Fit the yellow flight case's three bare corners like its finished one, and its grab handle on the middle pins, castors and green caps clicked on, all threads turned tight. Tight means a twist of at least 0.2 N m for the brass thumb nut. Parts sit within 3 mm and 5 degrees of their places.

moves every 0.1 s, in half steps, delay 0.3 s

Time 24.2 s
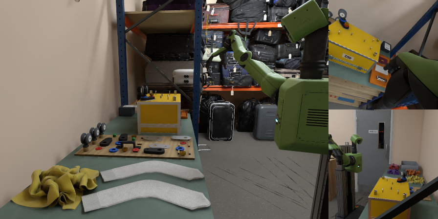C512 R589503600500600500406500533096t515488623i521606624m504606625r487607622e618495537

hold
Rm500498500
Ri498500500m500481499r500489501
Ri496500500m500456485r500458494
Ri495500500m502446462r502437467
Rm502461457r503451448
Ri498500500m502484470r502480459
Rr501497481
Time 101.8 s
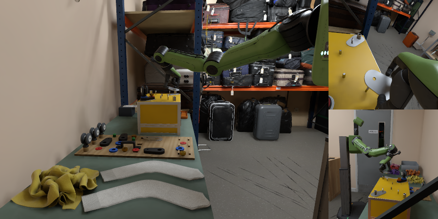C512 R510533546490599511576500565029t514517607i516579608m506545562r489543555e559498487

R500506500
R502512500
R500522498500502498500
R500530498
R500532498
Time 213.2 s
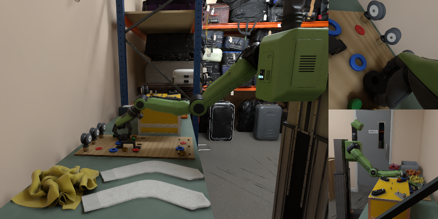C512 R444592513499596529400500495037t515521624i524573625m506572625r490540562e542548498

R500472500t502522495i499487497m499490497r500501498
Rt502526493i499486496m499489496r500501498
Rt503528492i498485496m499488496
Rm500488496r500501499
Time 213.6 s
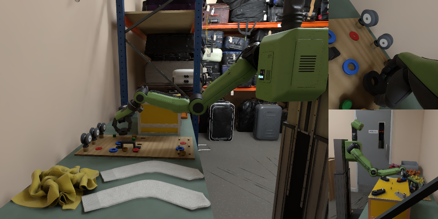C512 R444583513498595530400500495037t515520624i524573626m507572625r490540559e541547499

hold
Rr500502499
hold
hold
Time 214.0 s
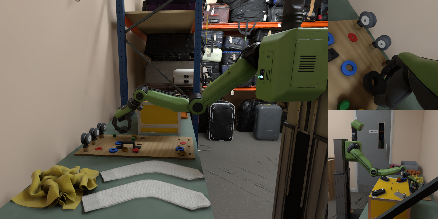C512 R444582513499595530400500495036t515520624i523573625m506572625r490541557e541547499

R500486500
R500468500
R500440500502500500500
R500416500t502525493i499487497m500490496
R500402500t502521495i499488498m500491497
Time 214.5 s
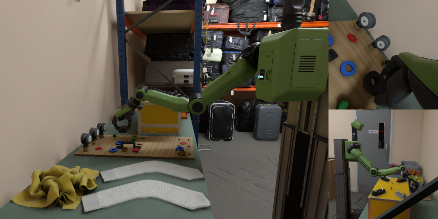C512 R444580513499595531400500495036t515520624i523573625m506572625r490543556e541547499

R500396500500502500500t502520496i499489498m499492498
R500396500t502523494i499487497m499490497
R500394500t503525493i499486496m499489496
R500394500t503528492i499484496m500487496
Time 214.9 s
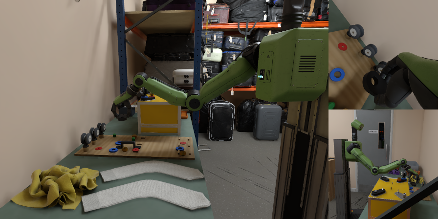C512 R444562513498595532400500495037t515520624i523573626m507572625r490543556e537543499

R500394500m500488496
R500396500498498500500
R500398500
R503402505498500500500
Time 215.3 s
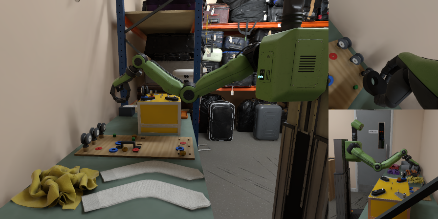C512 R444538513498595531400500495036t515520624i524572625m506572625r490543556e531533500

R506414513496504499500
R514446532496512499500
R521480552494522501500
R526506568494530501500
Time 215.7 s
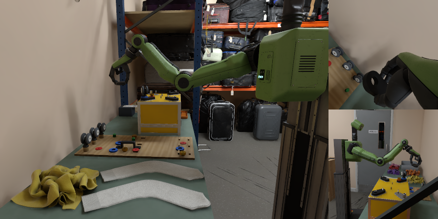C512 R444517513498595530400500495036t515520624i524572625m506572625r490543556e524519499

R533520578494534499500t502521495i498489497m500492497
R539524580494536499500t502520496i498489498
R541522579496536501500
R541518577496536501500
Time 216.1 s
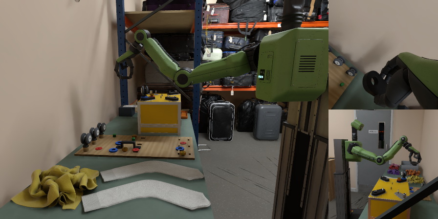C512 R449513525503597525401500513036t515520624i524572625m506572625r490543556e525514505

R546516575498536502500
R548512576497536504500
R548510574499536504500
R551506570499536504500
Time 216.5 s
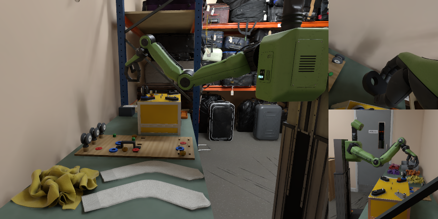C512 R458518542508598519408500539037t515520625i524573625m507572625r490543556e530518516

R553504568501536504500
R553500566503536507500
R553498564503536507500
R554494562505534507500
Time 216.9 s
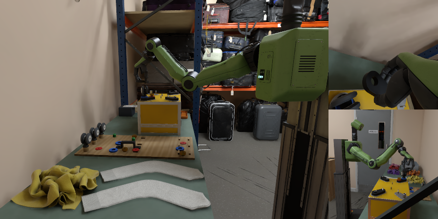C512 R469520557510598516422498563037t515520625i524573625m507572625r490543556e537521526

R552494558505534507500
R545510549502530502500
R533528537499524496500
R517548521495516491500
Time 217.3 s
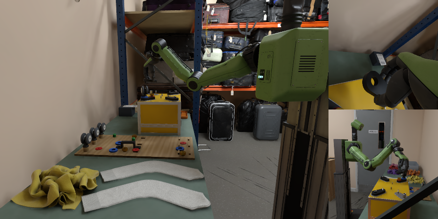C512 R480519572508598516442492581037t515520625i524573625m507572625r490543556e545521536

R507558507494510489500
R502544500
R500524498499500496500
R500508498500500498500
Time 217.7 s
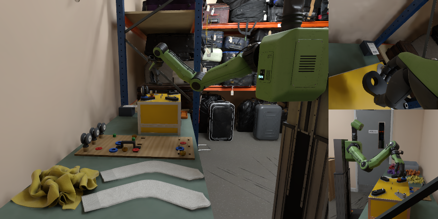C512 R486527578514598512455495589037t515520625i524573625m507572625r490543556e550522541

hold
R500498500
hold
hold
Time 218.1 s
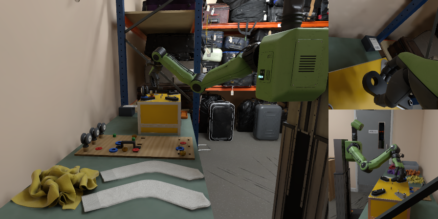C512 R487532578517598511456498590037t515520625i524573625m507572625r490543556e551524540

hold
hold
R500498498500500500500
Rt503520495m499492498
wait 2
R500508500500502500500
R500518500
R502532500500504500500
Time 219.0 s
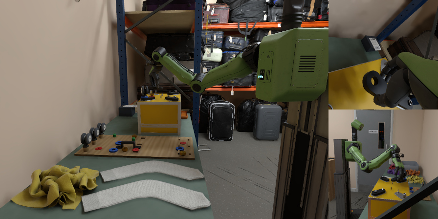C512 R487531578517598511456498590037t516520624i524573626m506572625r490543556e551524540

R502542502500506500500
R500540502500504500500
R500532500500502498500
R502524498
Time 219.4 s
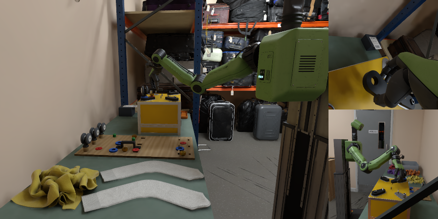C512 R487535578517598511458497591037t516520624i523573626m506572625r490543556e552526540

R500520498
R500514500t501520495
R500508500
R500504500500500500500
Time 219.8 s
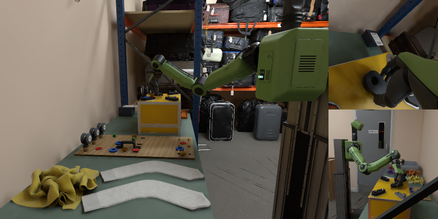C512 R487543578518598510460498592037t516520624i523573626m506572625r490543556e554530539

hold
R500500498
hold
hold
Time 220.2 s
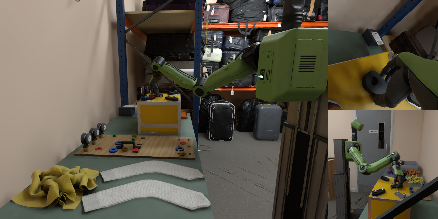C512 R487545579518598511460498592037t516520624i523573626m506572625r490543556e554530539

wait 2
Rt500510498i499494499m500496499
Rt501500500i500499500m500499500
Rt500499500i500502500m500501500
Rt500498500i500503500m500503500
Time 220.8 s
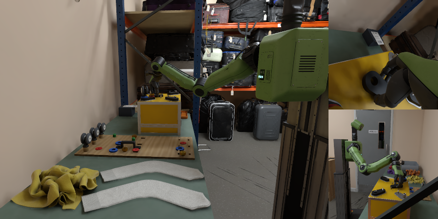C512 R487545578518598511460498592037t516520624i523573626m506572625r490543556e554530539

Rt500497500i500504500m500504500
Rt500495500i500505500m500506500r500499502
Rt500496500r500499505
Rr500499505
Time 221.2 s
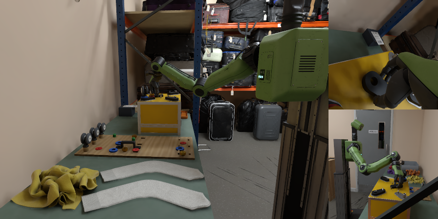C512 R487545578518598511460498592042t515518624i523576626m506574625r490543556e554530539

Rr500499505
Rr500499505
R500496500r500499504
R500488500r500499503
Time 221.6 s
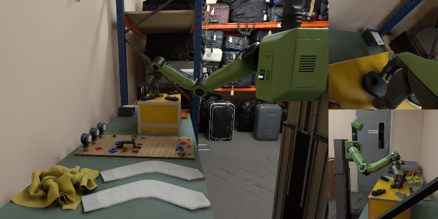C512 R487545578518598511460498592051t515513624i523580626m506580625r490542561e554530539

R500470500500500502500
R500448500499500504500
R502442500499500504500
R502454500498500502500
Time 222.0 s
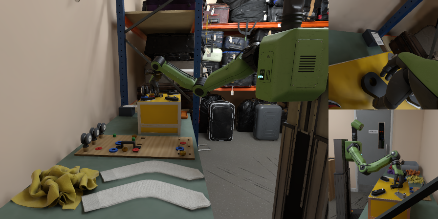C512 R487542578518598510460498592051t515513624i523580626m506580625r490540566e553529540

R502472500498500502500
hold
R500498500
hold
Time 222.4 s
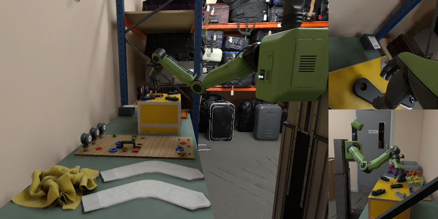C512 R487532578515598509460498592051t515513624i523580626m506580625r490540566e551524540

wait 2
R500488498502500502500t500492500i500508500m500509501
R500470498503500507500t500484500i500517500m500517500
R502442498508498513500t500477499i500520500m500523500
R503420496514494518500t500482498i500514499m500518499
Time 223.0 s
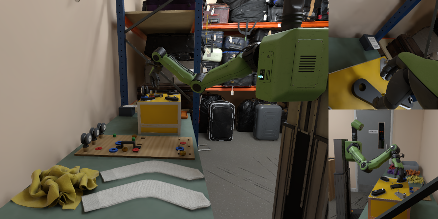C512 R487532578515598509460498592051t515513624i523580626m506580625r490540566e551524540

R495422489512490518500i500509498
R484438482508488513500m500503500
R465474465501480506500
R449506448497474495500
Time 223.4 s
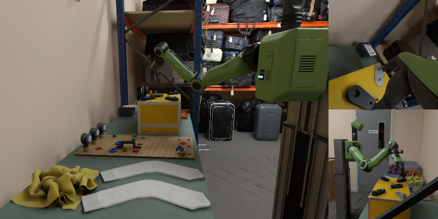C512 R487521578506599515459488590096t515491624i524602626m506603625r490540566e551522542

R439524435493468491500
R436526428491466491500
R436524424493466491500
R437520418493466491500
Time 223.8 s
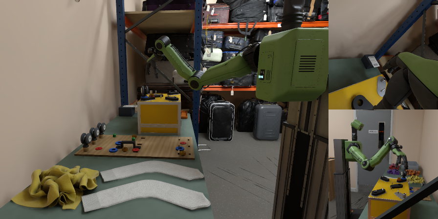C512 R480514571499598517447485583096t515488623i524606624m506606625r490540566e547521538

R440518414495466493500
R442514413497464493500
R446510411497464493500
R448506410497466495500
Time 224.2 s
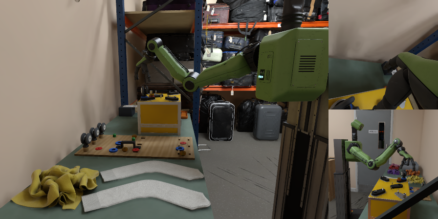C512 R466519555503599512426494567096t515488623i524606624m506606625r490540566e537522527

R451502406499466496500
R455500405501464496500
R457498403500466498500
R462496402500466498500
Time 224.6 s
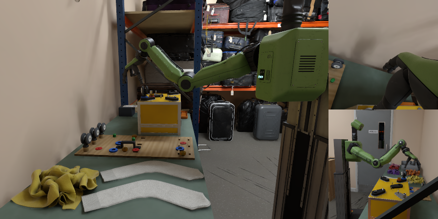C512 R453522533505599511410500543096t515488623i524606624m506606625r490540566e528520511

R464492400502466498500
R468490398502466500500
R472490399504466501500
R474486397504466501500
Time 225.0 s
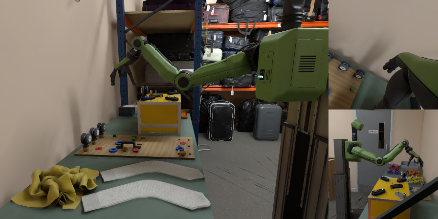C512 R445522515505599512402502521096t515488623i524606624m506606625r490540566e525517502

R479484396504466501500
R483484396506466503500
R487484395506466503500
R491482396506468503500
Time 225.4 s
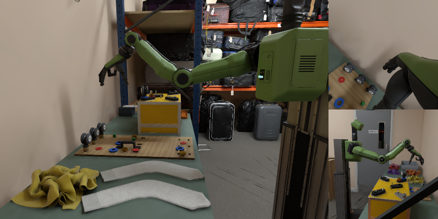C512 R439520494501599516400502494096t515488623i524606624m506606625r490540566e521513489

R495480396505468505500
R497478396507468505500
R501478395507468505500
R505478396507468505500
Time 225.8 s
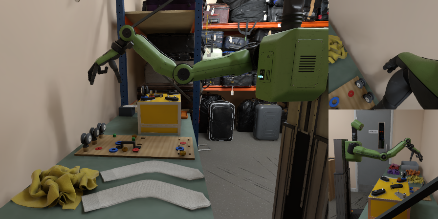C512 R436516471495598520405501469096t515488623i524606624m506606625r490540566e520508477

R510480402507470505500
R511480411507472505500
R509486435505480505500
R508492461504488503500
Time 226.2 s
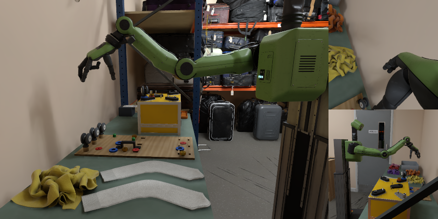C512 R435511449486596523415500447096t515488623i524606624m506606625r490540566e520503465

R505498482
hold
hold
R500500500500500502500
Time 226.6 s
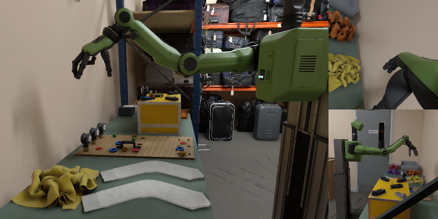C512 R437508435480595524425501434096t515488623i524606624m506606625r490540566e522499458

hold
R500502500500500500500 B500500502
B500500508
B500500517
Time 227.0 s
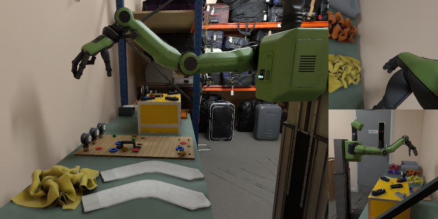C512 R437508434479595524425500434096t515488623i524606624m506606625r490540566e522499458

B500500527
R501500496 B500500537
B500500545
B500500553
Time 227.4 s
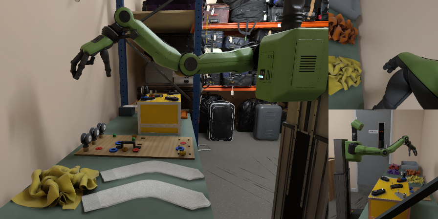C512 R437508430479595523427500432096t515488623i524606624m506606625r490540566e521500455

R500498498 B500500560
B500500565
B500500571
R500500498 B500500575
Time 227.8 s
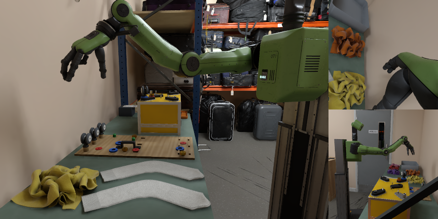C512 R440508405476595520436500423096t515488623i524606624m506606625r490540566e520500441

B500500578
B500500580
B500500581
B500500580
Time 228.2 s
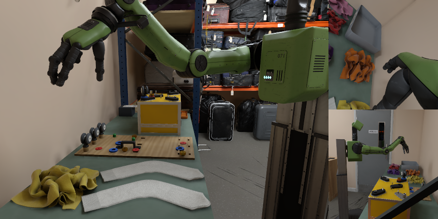C512 R454508361472595514457500410096t515488623i524606624m506606625r490540566e524499413

B500500579
B500500576
B500500572
B500500566
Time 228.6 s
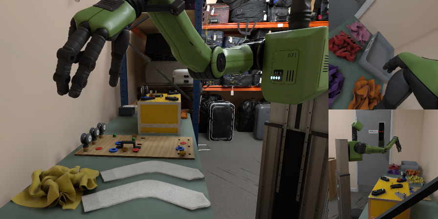C512 R475508327469595508477500403096t515488623i524606624m506606625r490540566e531499395

B500500560
B500500554
R500500502 B500500546
B500500538
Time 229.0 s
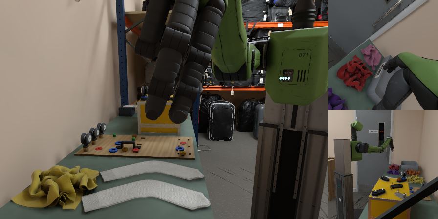C512 R503508297468595501499500400096t515488623i524606624m506606625r490540566e543499376

R500500502 B500500528
B500500519
R498500502 B500500510
R497500504 B497500503
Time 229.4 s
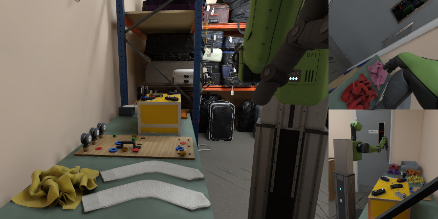C512 R525508281468595496513500401096t515488623i524606624m506606625r490540566e553499365

B490500499
B480500499
B469500499
B460500500
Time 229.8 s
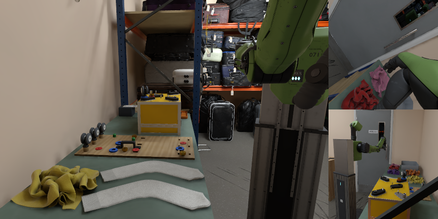C512 R531508278468595495517500401096t515488623i524606624m506606625r490540566e556499363

R503496505 B452500500
B445500500
B439500500
B435500500
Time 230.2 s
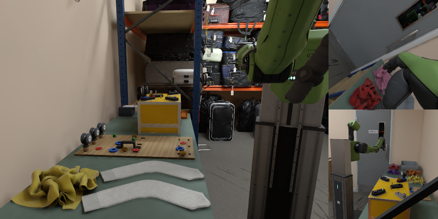C512 R536508289469595495517501401096t515488623i524606624m506606625r490540566e561500374

B434500500
B433500500
B434500500
B436500500
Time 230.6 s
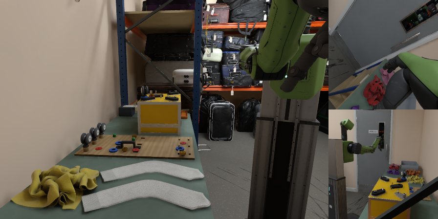C512 R548508312469595495517500401096t515488623i524606624m506606625r490540566e573500397

B439500500
B445500500
B453500500
B461500500
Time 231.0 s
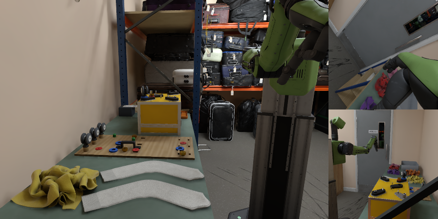C512 R561508338468595495517500401096t515488623i524606624m506606625r490540566e586500423

B470500500
B479500500
B489500500
B497500498
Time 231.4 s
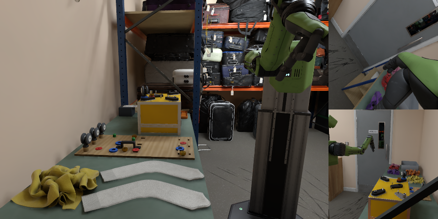C512 R571507358468595495517500401096t515488623i524606624m506606625r490540566e596500442

B501500493
B501500484
B500500476
R499496506 B500500468
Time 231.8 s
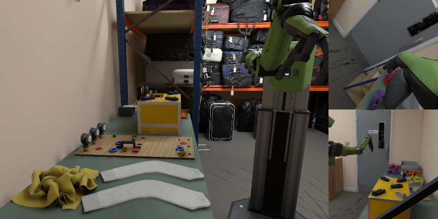C512 R574508363468595495517500401096t515488623i524606624m506606625r490540566e599500447

B500500461
B500500455
B500500449
R500500500 B500500442
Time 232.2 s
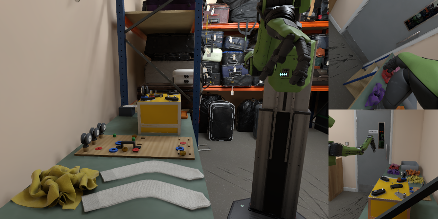C512 R563508369468595497510500401096t515488623i524606624m506606625r490540566e593500452

B500500436
R499498504 B500500433
B500500428
B500500424
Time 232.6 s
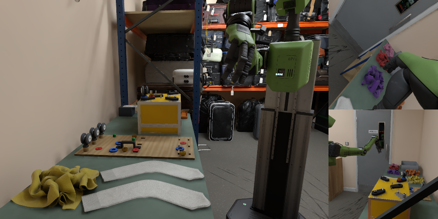C512 R540508387468595502495501400096t515488623i524606624m506606625r490540566e583500464

B500500421
R500500502 B500500419
B500500418
B500500417
